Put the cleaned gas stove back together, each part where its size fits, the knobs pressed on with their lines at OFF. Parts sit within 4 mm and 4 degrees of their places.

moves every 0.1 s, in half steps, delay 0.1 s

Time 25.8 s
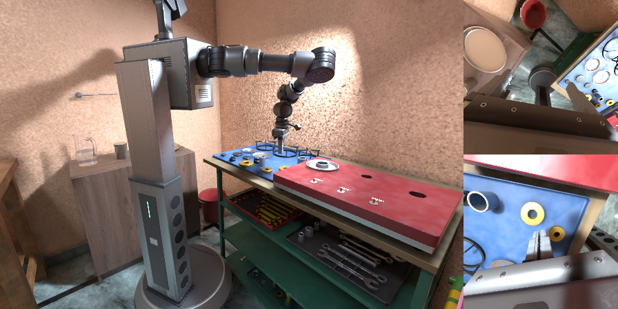C517 R560580520500600500457500410002e585480473 L439512650500600500592500460110e384430623

B501500584
B500500582
B500500578
B500500573
B501500568
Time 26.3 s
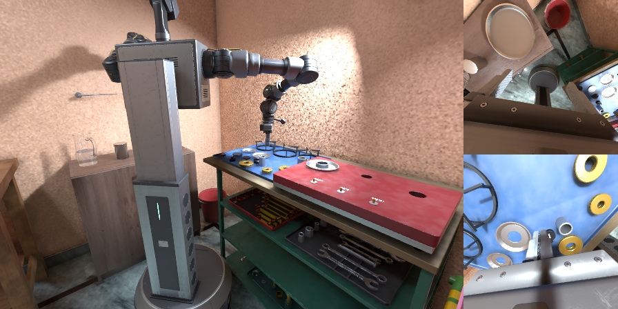C517 R549580554500600500482500402002e586480511 L399512649500600500599500486110e356430610

R502500498 B501500561
R502500498 B500500554
L502500500 B500500545
B500500536
R502500496 L504498498 B500500527
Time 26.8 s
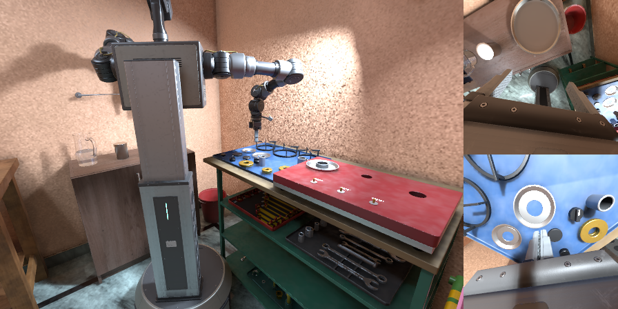C517 R535579578500600500503500400002e579480548 L368512640500600500600500507110e332430591

B500500517
L506500501 B500500508
R502500498 L504500500 B498500507
B493500515
B487499528
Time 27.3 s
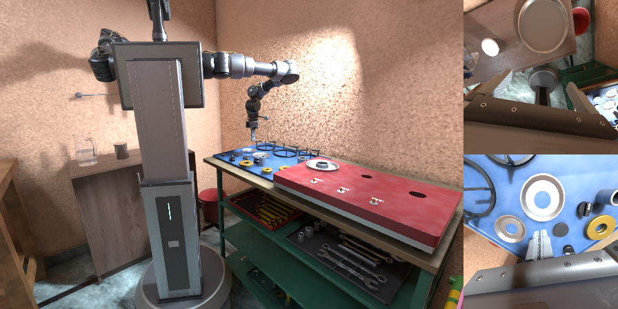C517 R532580583500600500507500400002e576480554 L362512637500600500599500511110e328430586

R496498498 L495498495 B481499540
R494496497 B475499549
L493498493 B470498558
B467498567
R500500500 B464497574
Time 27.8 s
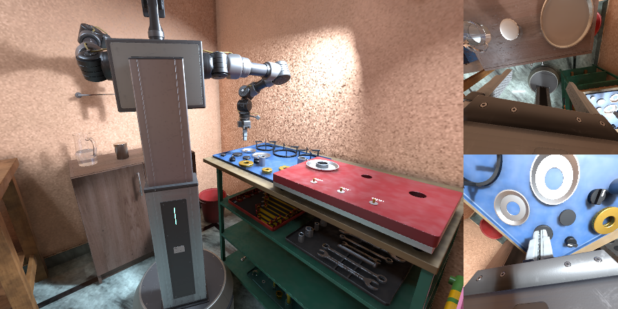C517 R518580588500600500524500403002e568480565 L341512613500600500596500528110e318430562

B462497578
L499498497 B461497579
B461497579
B462497580
B464497576
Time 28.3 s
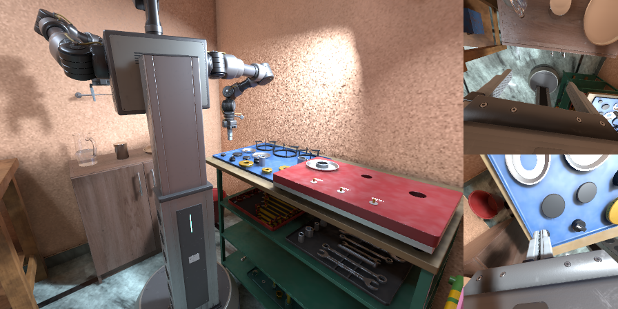C517 R490579591500600500553500415002e543480587 L315511560500600500583500556110e309430500

B466497571
B469498563
L502500501 B474498553
L502500504 B479499543
R503502503 B484499535
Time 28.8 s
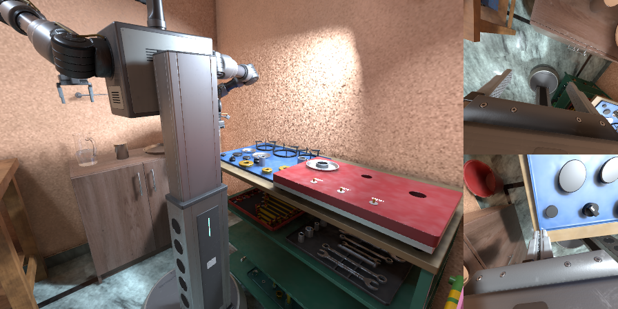C517 R473579588500600500569500427002e527480595 L308511522500600500570500572110e313430465

B490499522
L500502506
R501500502
hold
hold
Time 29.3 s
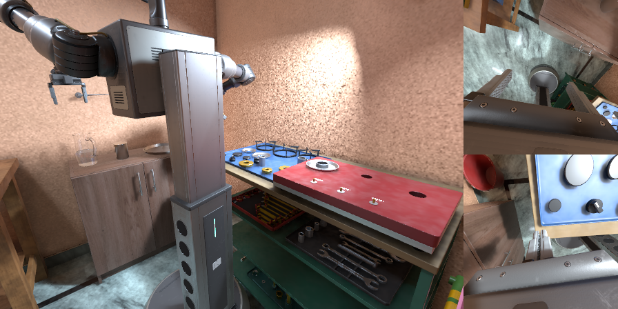C517 R470580588500600500572500431002e522480596 L307512514500600500566500575110e316430454

hold
hold
hold
hold
hold
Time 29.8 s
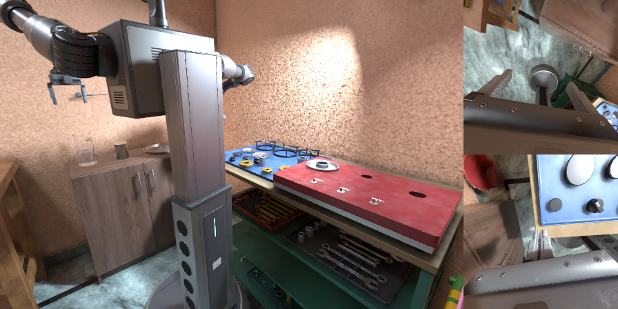C517 R469579588500600500573500431002e521480597 L307511514500600500566500575110e316430453

R522504507500506500500 B500500500
R547508515500514500500
R586514527500532500500
R614518535500550500500
R636522542500568500500
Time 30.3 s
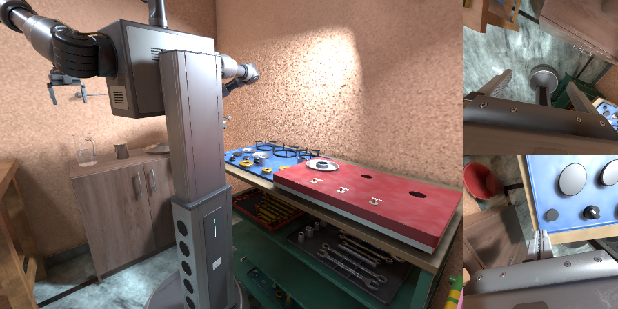C517 R479581591500600500563500422002e528479593 L307512514500600500566500575110e316430453

R641524546501578502500
R644524549503582500500
R641522548502578499500e556484445 Le500500500
R635524545500562500500e539492459
R623528540500546500500e523498475
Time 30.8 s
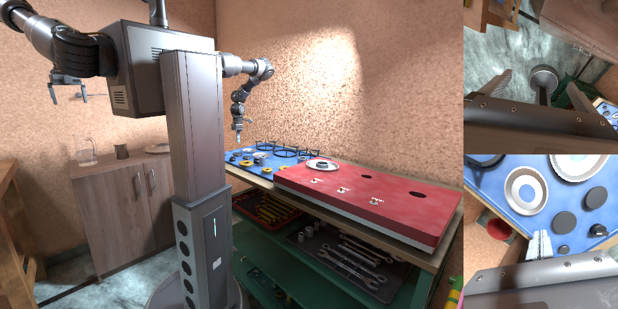C517 R513587602500600500506500400002e547474578 L307511514500600500566500575110e316430453

R587532528502524499500e505502493
R550532515502510499500
R516524507
R504512502500500500500
R500504500
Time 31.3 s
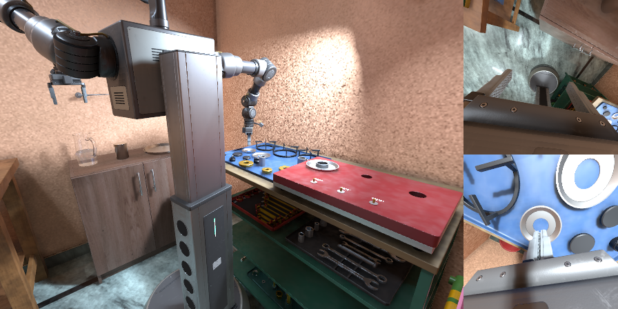C517 R528594607500600500490500400002e548474576 L307512514500600500566500575110e316430453

hold
hold
hold
hold
R499516498
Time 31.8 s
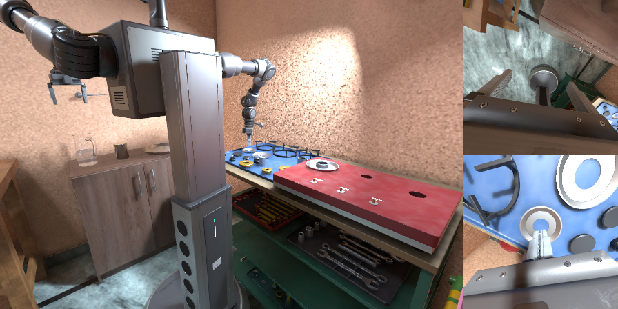C517 R528594607500600500490500400002e548474576 L307511514500600500566500575110e316430453

R499534498e475506526
R500548497e464512538
R500548500e463516537
R500540500500502500500e472516526
R500524500e482512516
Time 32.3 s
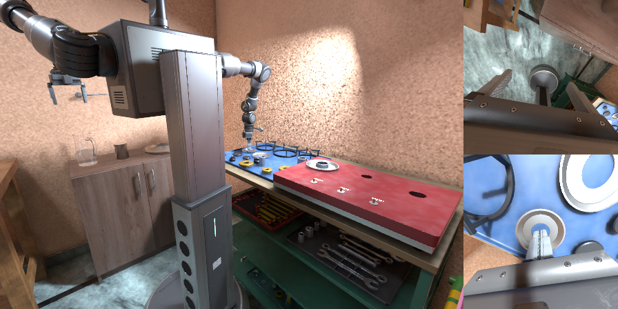C517 R528604607500600500490500401002e541477583 L307512514500600500566500575110e316430453

R500512500
R502506499500502500517
R500504500500500500500
R500502500500498500500
hold
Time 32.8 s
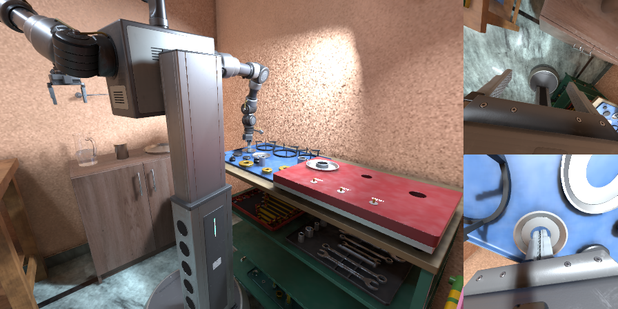C517 R528605607500600499489499401011e540478584 L307511514500600500566500575110e316430453

hold
hold
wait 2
R500478503500498500500
R496454508500492500500
R488430526500470500500
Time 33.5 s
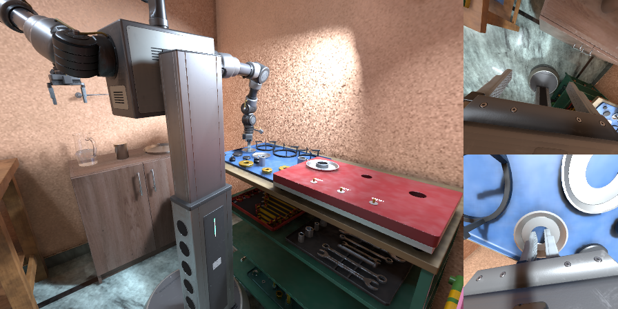C517 R528602608500600500491500400015e542476582 L307512514500600500566500575110e316430453

R478424545500446500500
R470428557500422500500
R467440563500410500500
R466446565500408500500
R465448567500412500500
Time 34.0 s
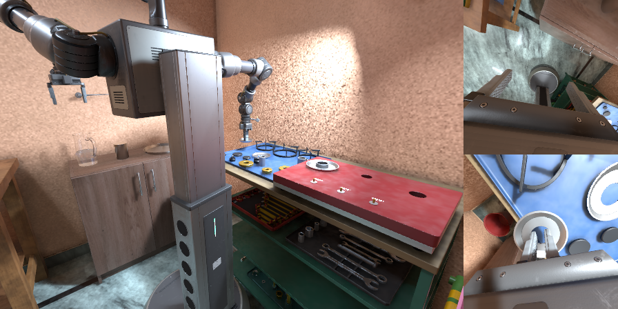C517 R522586620500600500548500412015e543473581 L307512514500600500566500575110e316430453

R469454556500434500500
R477466538500460500500
R487482519
R495492507500494500500
hold
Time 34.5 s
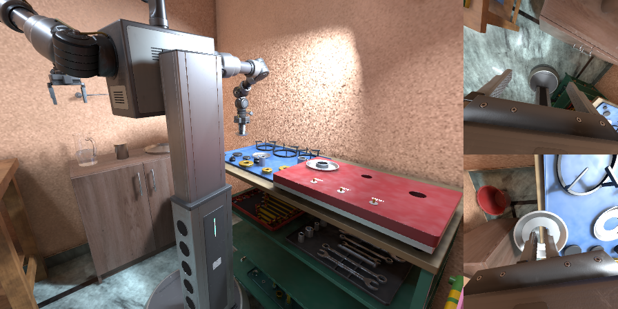C517 R517579628500600500574500432015e541474584 L307512514500600500566500575110e316430453

hold
R500500500
R500500500
B500500498
B500500495
B500500492
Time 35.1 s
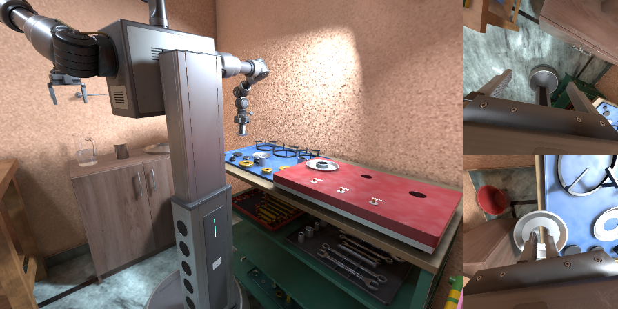C517 R518579628500600500574500432016e541474584 L307512514500600500566500575110e316430454

B500500490
B500500488
B500500486
B500500484
B500500483
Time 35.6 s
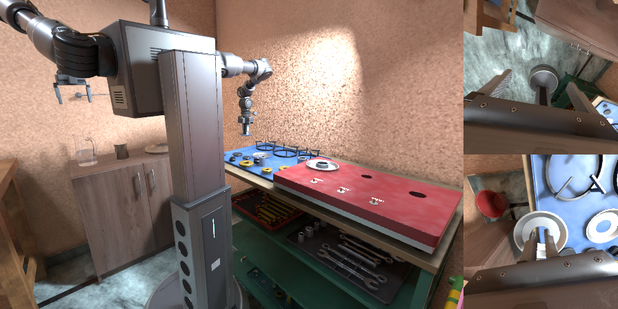C517 R525579625500600500571500429016e547474579 L310512521500600500570500572110e316430460

B500500483
B500500483
B500500482
B500500482
B500500483
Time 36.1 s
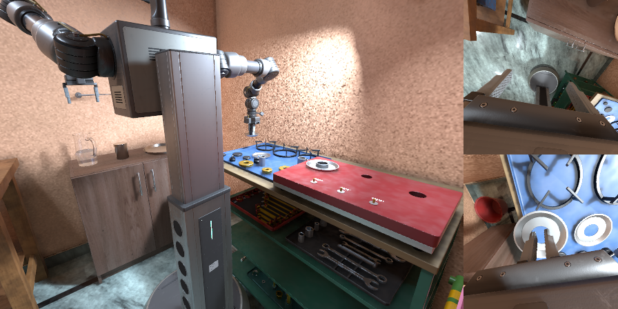C517 R536579620500600500566500425016e555474573 L315512529500600500574500567110e317430468

B500500485
B500500485
B500500487
B500500489
B500500492
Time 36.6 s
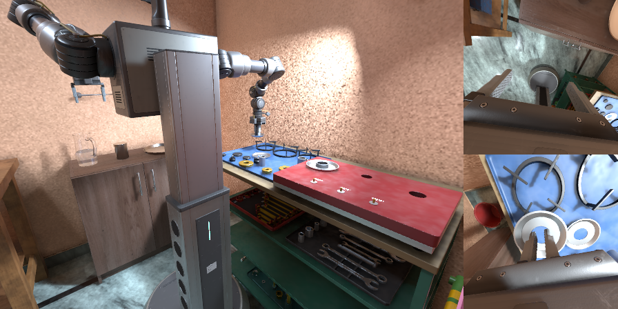C517 R544579615500600500562500422016e560474567 L319512536500600500577500564110e318430475

B500500494
B500500496
hold
B500500498
B500500496
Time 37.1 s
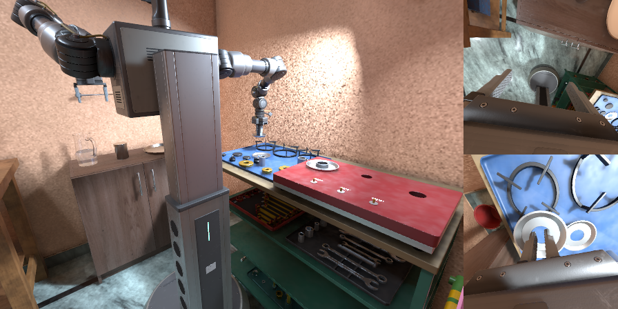C517 R547579614500600500561500421016e562474566 L320512537500600500578500562110e318430476

B500500493
B500500491
B500500488
B500500486
B500500485
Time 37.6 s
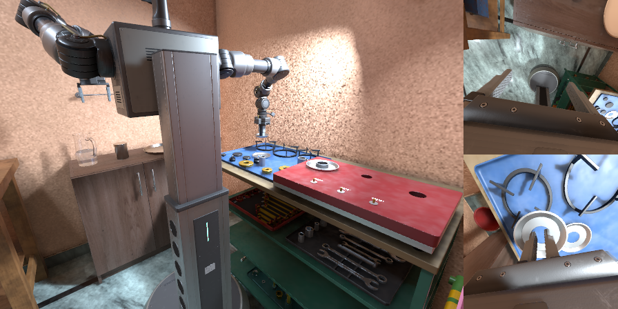C517 R551579611500600500559500419016e565474563 L323512541500600500580500560110e319430480

B500500484
B500500483
B500500482
B500500482
B500500482
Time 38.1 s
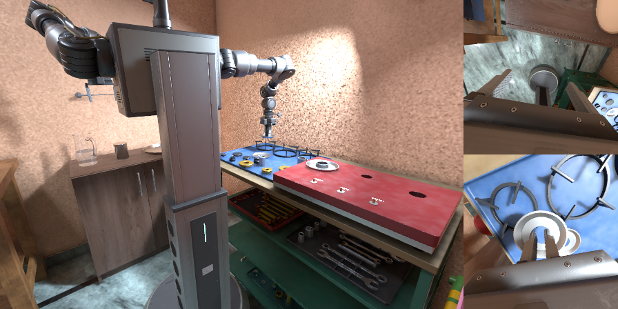C517 R562579604500600500553500415016e572474554 L329512549500600500584500555110e321430489

B500500483
B500500485
B500500486
B500500488
B500500489
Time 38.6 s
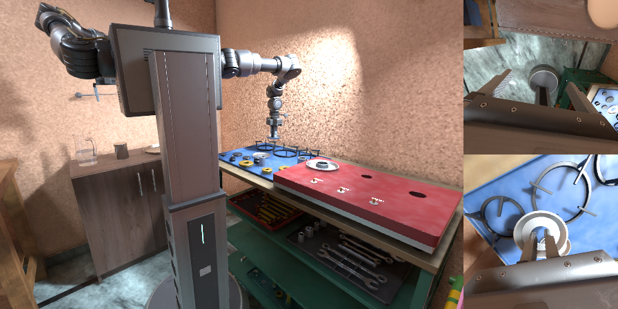C517 R570579597500600500548500412016e578474547 L334512556500600500587500550110e323430496

B500500492
B500500494
hold
hold
B500500498
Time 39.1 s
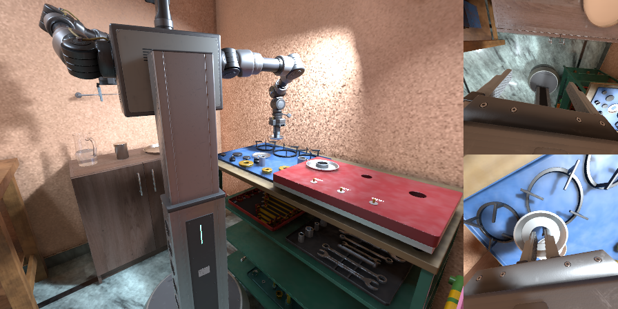C517 R572579595500600500547500412016e579474545 L336511558500600500587500548110e324430498

B500500495
B500500492
B500500490
B500500488
B500500485
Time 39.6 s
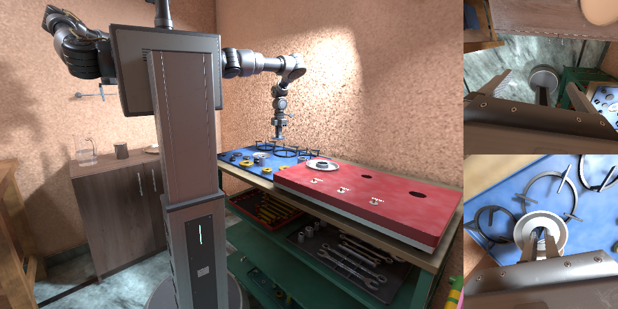C517 R576579591500600500544500410016e582474541 L339512561500600500589500546110e325430501

B500500484
B500500483
B500500483
B500500482
B500500483
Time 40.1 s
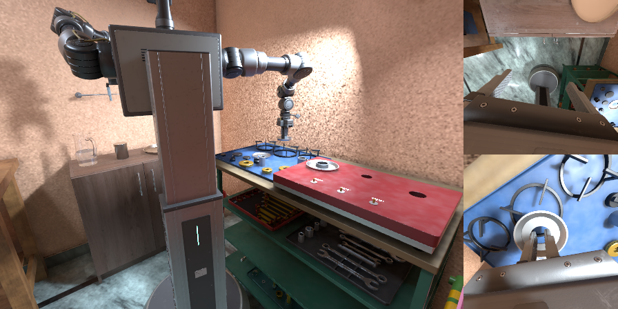C517 R584579583500600500539500408016e587474533 L346512567500600500591500541110e329430509

B500500483
B499500484
B499500484
B500500486
B501500488
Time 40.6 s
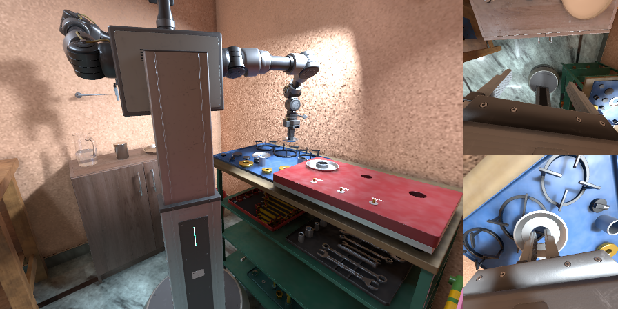C517 R591579576500600500534500406016e591474526 L352512572500600500593500536110e331430514

B500500491
B500500493
B500500496
hold
B500500498
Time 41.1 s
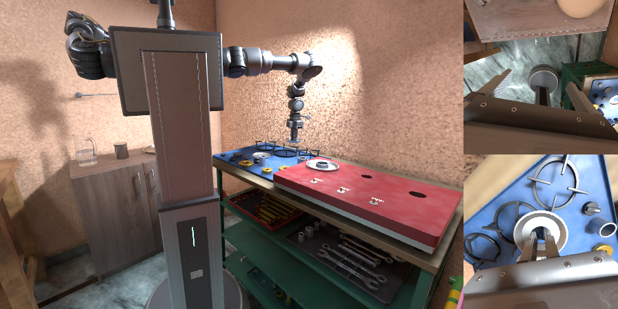C517 R594579572500600500531500405016e593474522 L355512575500600500594500533110e333430518

B500500496
B500500494
B500500492
B500500489
B500500486
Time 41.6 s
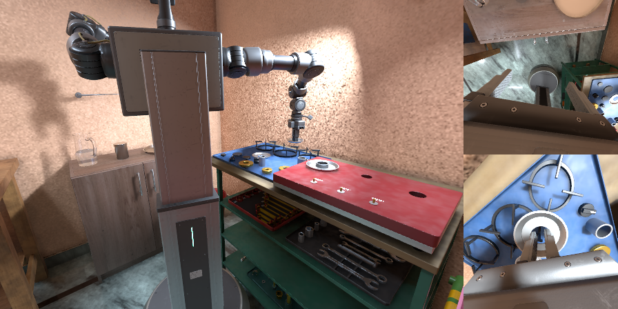C517 R597579569500600500529500404016e595474518 L358512577500600500595500531110e335430521

B500500485
B500500484
B500500483
B500500482
B500500482
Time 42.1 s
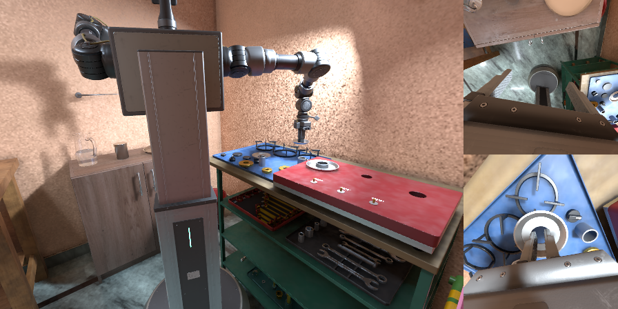C517 R604579560500600500523500403016e598474509 L366512582500600500597500525110e339430527

B500500483
B500500483
B500500484
B500500486
B500500487
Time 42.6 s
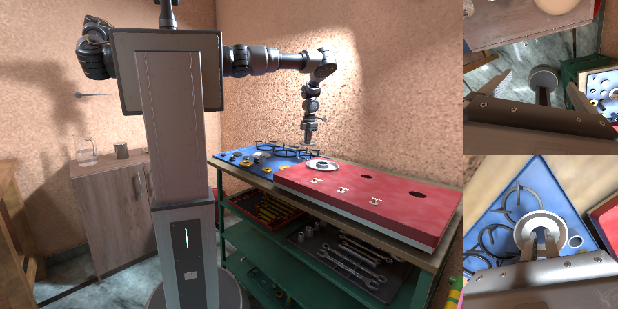C517 R609579551500600500518500402016e601474502 L373512586500600500598500520110e343430532

B500500490
B500500491
B500500494
hold
hold
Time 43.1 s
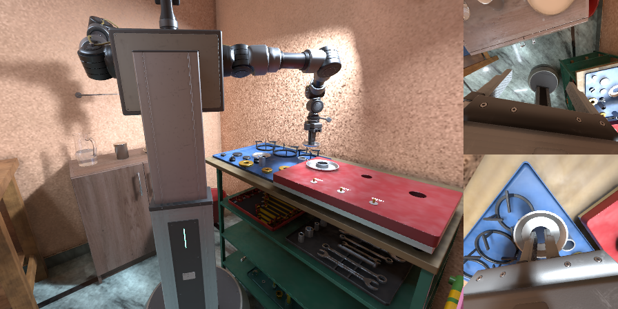C517 R612579546500600500515500401016e602474496 L377512589500600500599500517110e346430536

B500500498
B500500495
B500500492
B500500490
B500500488
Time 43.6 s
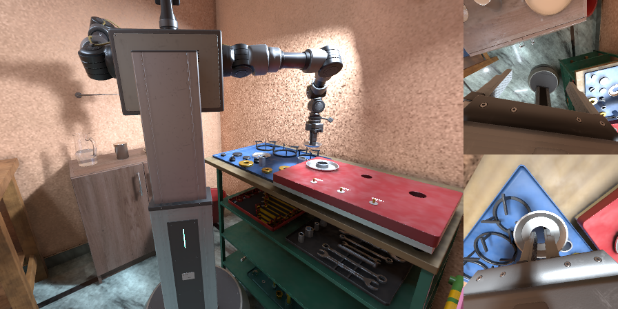C517 R614579543500600500514500401016e603474494 L379512590500600500599500515110e347430537

B500500486
B500500485
B500500483
B500500483
B500500482
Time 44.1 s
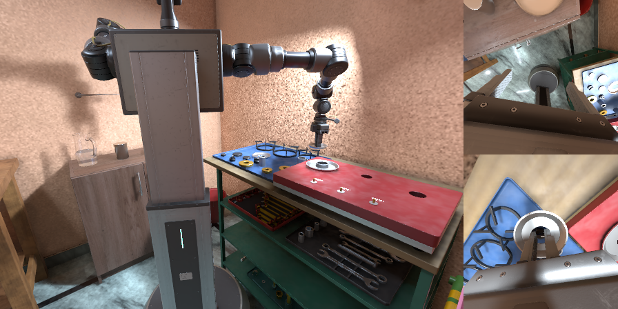C517 R618579534500600500508500400016e605474487 L387512593500600500599500510110e351430542

B500500482
B500500482
B500500483
B500500485
B500500486
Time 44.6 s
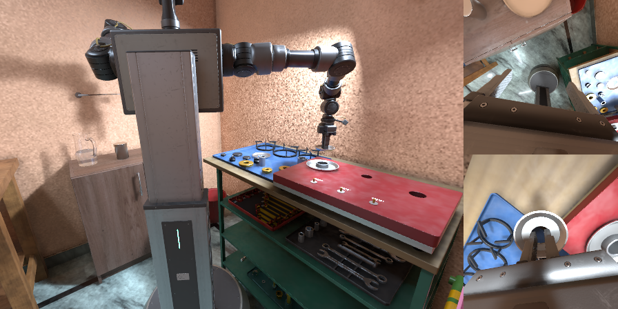C517 R623579523500600500501500400016e607474475 L396512597500600500600500503110e358430549

B500500488
B500500491
B500500493
B500500495
hold
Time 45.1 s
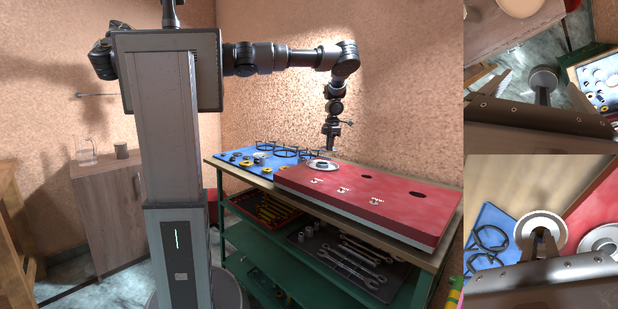C517 R626579517500600500498500400016e608474470 L401512598500600500600500500110e361430552

B500500499
B500500497
B500500494
B500500491
B500500489
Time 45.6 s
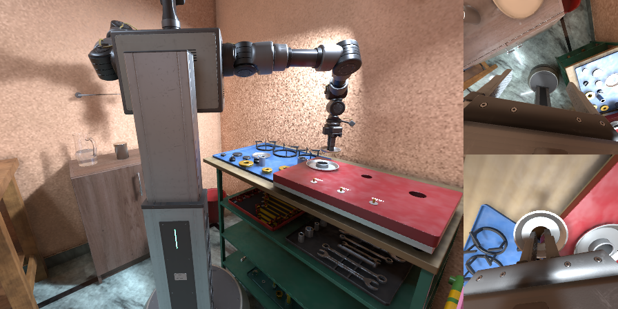C517 R626579515500600500497500400016e608474468 L403512599500600500600500499110e362430553

B500500487
B500500486
B500500484
B500500483
B500500482
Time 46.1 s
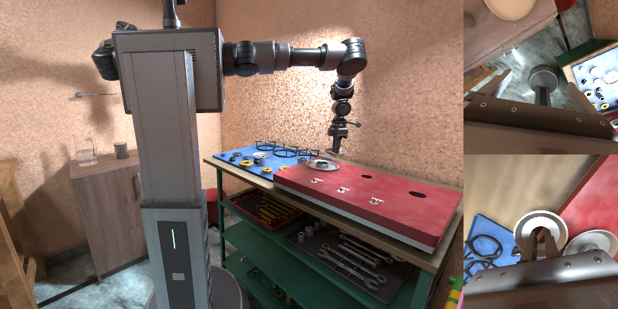C517 R629579506500600500492500400016e608474461 L410512601500600500600500494110e367430557

B500500483
B500500482
B500500483
B500500484
B500500486
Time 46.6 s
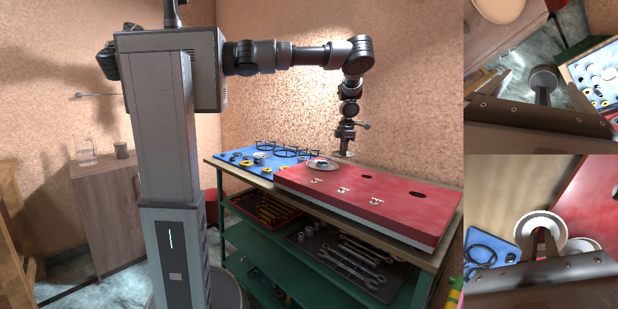C517 R632579494500600500486500401016e609474451 L420512603500600500599500488110e374430562

B500500487
B500500489
B500500491
B500500494
hold
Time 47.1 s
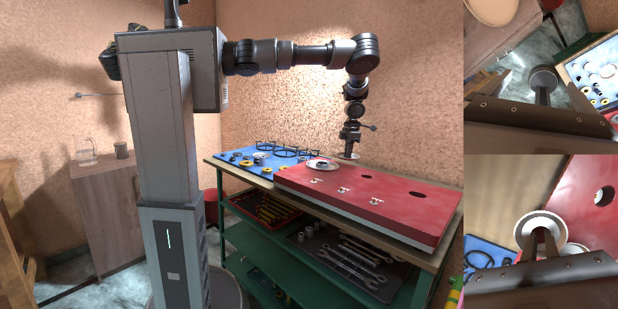C517 R634579486500600500482500402016e608474443 L426512604500600500599500484110e379430565

hold
B500500498
B500500495
B500500492
B500500490
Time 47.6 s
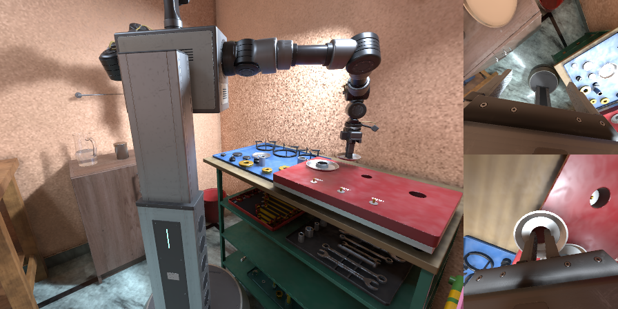C517 R634579484500600500480500402016e608474441 L428512605500600500598500482110e381430566

B500500488
B500500486
B500500485
B500500483
B500500483
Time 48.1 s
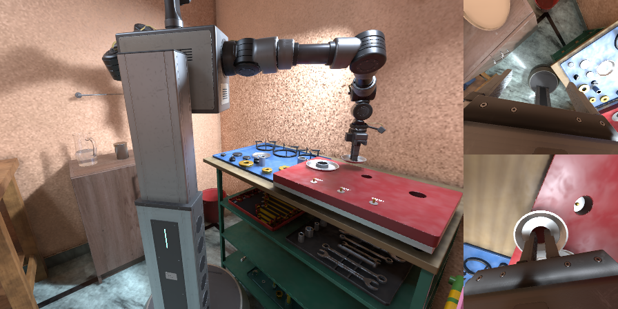C517 R635579476500600500476500403016e608474435 L434512605500600500598500478110e385430568

B500500482
B500500482
B500500482
B500500483
B500500485
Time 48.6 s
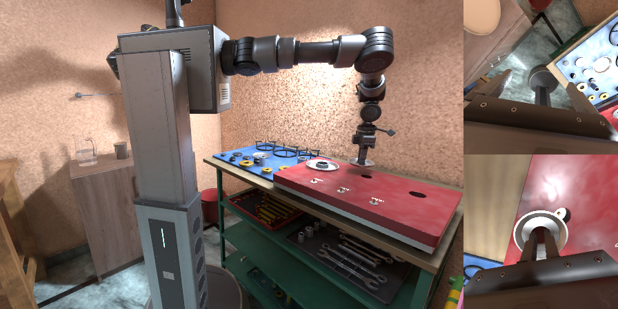C517 R637579463500600500469500405016e606474423 L445512606500600500596500471110e394430573

B500500486
B500500488
B500500490
B500500493
B500500495
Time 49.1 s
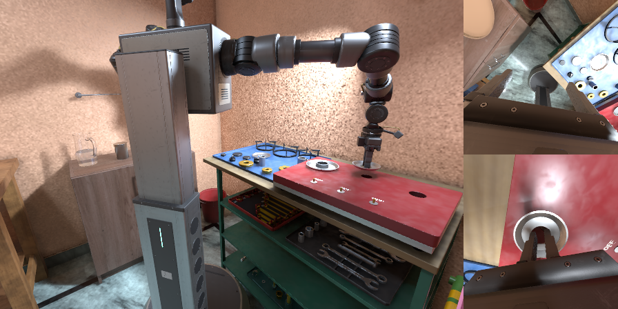C517 R637579456500600500466500406016e605474417 L451512606500600500595500468110e398430575

hold
B500500497
B500500494
B500500489
B500500486
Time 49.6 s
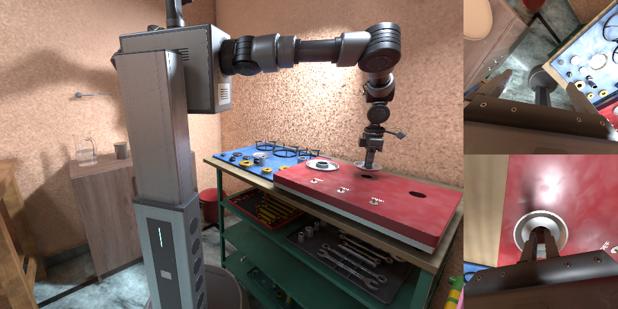C517 R637579452500600500464500407016e604474415 L453512606500600500594500466110e400430575

B500500487
B500500491
hold
hold
hold
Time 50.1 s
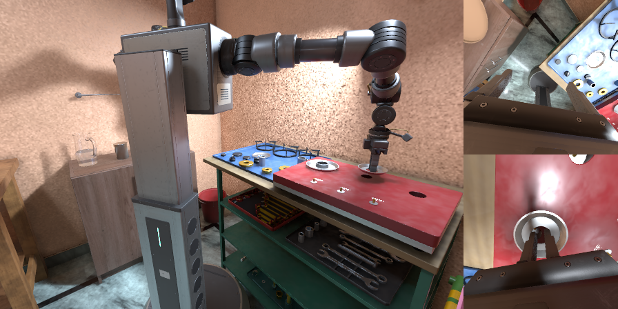C517 R637579446500600500461500408016e603474409 L459511605500600500593500463110e405430577

hold
hold
hold
R511494507500482500500
R522488513500464500500
